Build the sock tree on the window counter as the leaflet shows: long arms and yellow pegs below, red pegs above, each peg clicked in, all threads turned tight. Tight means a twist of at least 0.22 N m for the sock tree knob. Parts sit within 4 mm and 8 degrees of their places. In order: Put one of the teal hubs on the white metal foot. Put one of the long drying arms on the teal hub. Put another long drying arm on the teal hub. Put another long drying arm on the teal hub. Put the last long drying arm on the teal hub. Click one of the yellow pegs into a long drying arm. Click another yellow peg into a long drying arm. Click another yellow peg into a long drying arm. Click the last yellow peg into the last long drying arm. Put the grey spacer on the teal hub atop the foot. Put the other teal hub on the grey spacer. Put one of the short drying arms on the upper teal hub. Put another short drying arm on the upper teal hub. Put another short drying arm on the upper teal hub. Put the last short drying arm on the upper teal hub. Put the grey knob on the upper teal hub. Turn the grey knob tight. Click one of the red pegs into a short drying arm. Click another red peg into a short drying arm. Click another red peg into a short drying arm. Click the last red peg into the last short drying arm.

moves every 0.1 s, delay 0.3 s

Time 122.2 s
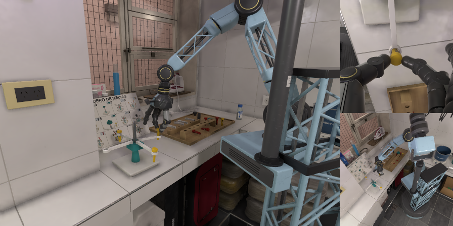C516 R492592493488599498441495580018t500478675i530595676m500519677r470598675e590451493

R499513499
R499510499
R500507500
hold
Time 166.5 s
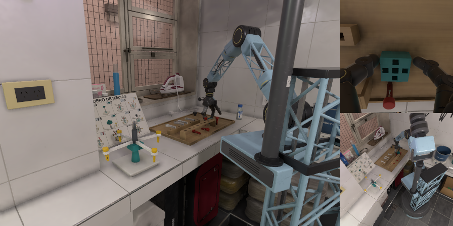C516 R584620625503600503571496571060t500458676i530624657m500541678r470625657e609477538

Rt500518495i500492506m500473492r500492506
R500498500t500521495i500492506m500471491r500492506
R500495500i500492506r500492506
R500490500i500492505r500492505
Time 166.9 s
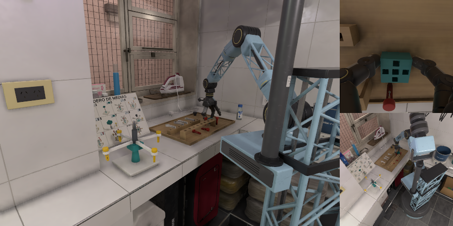C516 R584620625502600503571496571052t500461675i530619661m500536677r470619662e609478538

R500482500i500492505m500470491r500492505
R500476499i500492505r500492505
R500471499i500492505r500492505
R500470500i500492504r500492505
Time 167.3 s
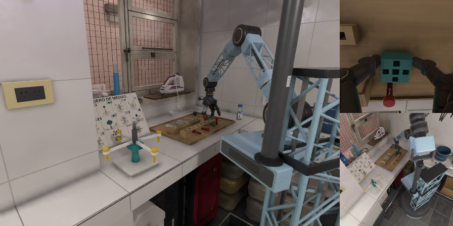C516 R584617625502600503571496571052t500462675i530610668m500537677r470609669e609477537

R500477500i500491504r500493503
R500486500
R500494501
Ri500498501r500498501
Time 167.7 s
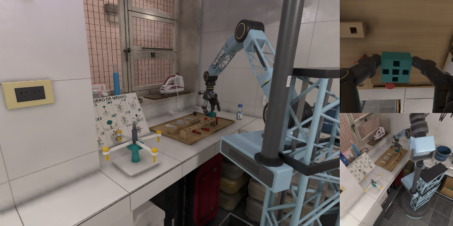C516 R583606625502600503571496571052t500462675i530600673m500536677r470600674e610471532

hold
hold
R499494498
R496488493
R487484481
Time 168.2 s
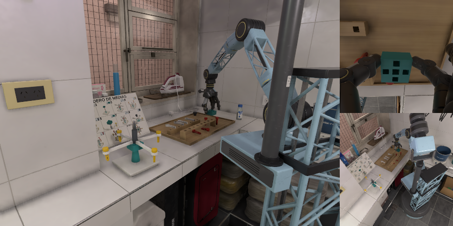C516 R583603625502600503571496571052t500462675i530595676m500536677r470596676e610470531

R477484468
R469483457
R465481452
R464481450499500500500
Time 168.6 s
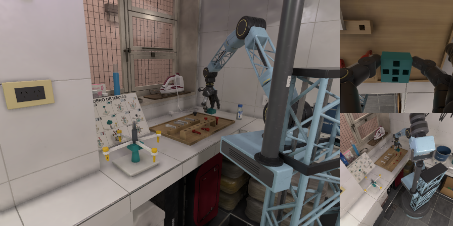C516 R581599622502600503571496571052t500462675i530595676m500536677r470595676e610467527

R464481450
R464481450e495482468
R463481449e496484468
R463482449e495486469
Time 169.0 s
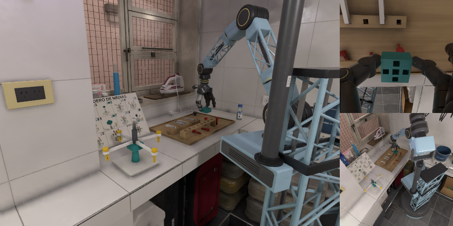C516 R567592602502600503571496571052t500462675i530595676m500536677r470595676e605457513

R463482449
R463482449
R464483449
R463484450
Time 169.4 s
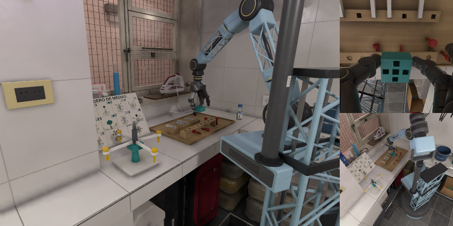C516 R551584580502600503571496571052t500462675i530595676m500536677r470595676e603450498

R463484450
R463485449499500499500
R463486448
R463488448
